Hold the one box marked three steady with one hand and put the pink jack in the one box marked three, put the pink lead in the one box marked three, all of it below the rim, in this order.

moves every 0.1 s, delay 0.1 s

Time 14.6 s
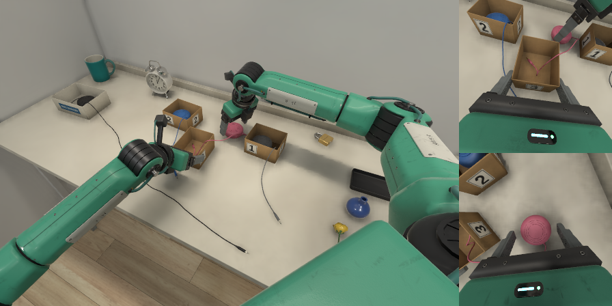C546 R502636411482596521575500566089e591584349 L468634376530564570592500460088e394613265

R499503499
hold
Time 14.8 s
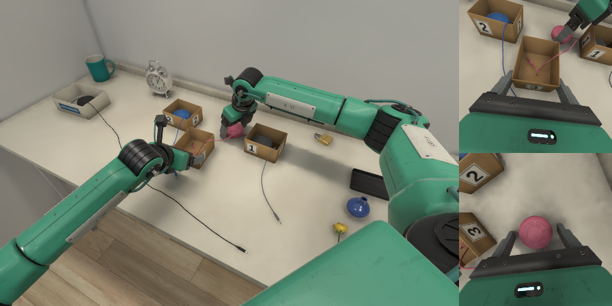C546 R502640411482596520575500566089e591585349 L468634376530564570592500460088e394613265

R500498499500500500468
hold
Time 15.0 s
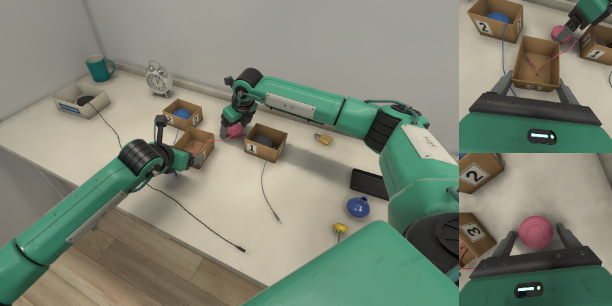C546 R502640411482596521575500566089e591585349 L468634376530564570592500460088e394613265

hold
hold
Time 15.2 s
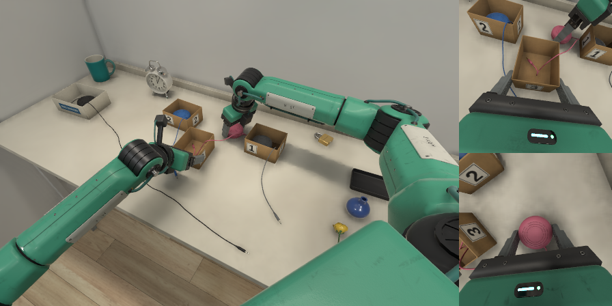C546 R502639411482596520575500566069e591585349 L468634376530564570592500460088e394613265

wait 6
R498486497500496499500
R495473496499491497500
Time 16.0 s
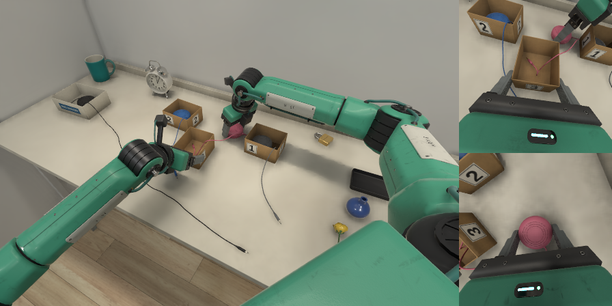C546 R502639411482596520575500566069e591585349 L468634376530564570592500460088e394613265

R491459494498485495500
R486454491496482494500e481479513
